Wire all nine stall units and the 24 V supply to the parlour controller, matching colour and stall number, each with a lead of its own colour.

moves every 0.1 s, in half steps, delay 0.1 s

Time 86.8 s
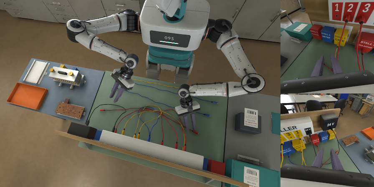C568 R437710327447571454435501576027e410638388 L554747285521570432405500470028e610673323

R460546561502534501500 L534502543500464500500
R468558555502536501500 L535506543501466498500e478512496
R476572547502536501500 L535508543501466498500e479498494
R483578537502534501500 L536510541500464500500e481494495
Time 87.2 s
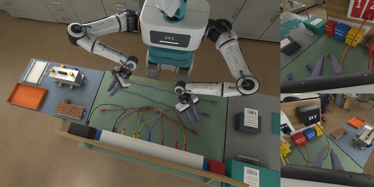C568 R429724341435571472460500592027e409645385 L562748296541570442418500443028e604675322

R491582533500534500500 L537512540500464500500e485496496
R495584534500534500500 L538516540502464499500e488498497
R496580536500532500500 L537518538502464499500e490498497
R498576543500532500500 L538522536500464500500e492496498
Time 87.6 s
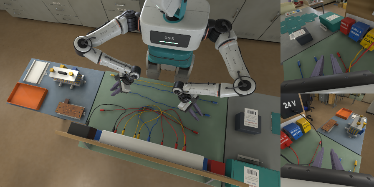C568 R427742349430570490485500599027e413657376 L571751305555571455437500422028e601675321

R500574550501534498500 L536528535500464500500e494500498
R501570556501534498500 L535532531500464500500e494500498
R501562556500532500500 L531536523500466500500e490504499
R503552557500530500500 L525538515500470500500e492508500
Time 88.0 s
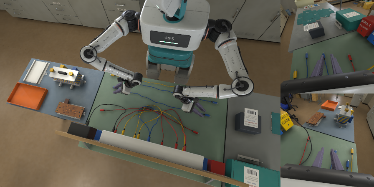C568 R427756359429570506508500600027e414666374 L578757311564571470457500410028e600675321

R502540551501524498500 L518534509502474501500
R502526538501516498500 L512524503502482501500
R502514521500510500500 L506514500500490500500
hold
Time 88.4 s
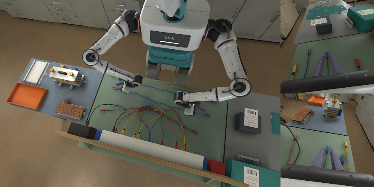C568 R427764369431571517525500597027e414674375 L581764312568571481474500404028e599678321

L500502500
hold
R500500500
R493506502500502500500 L507504498500502500500
R482514505500506500500 L520514495500506500500
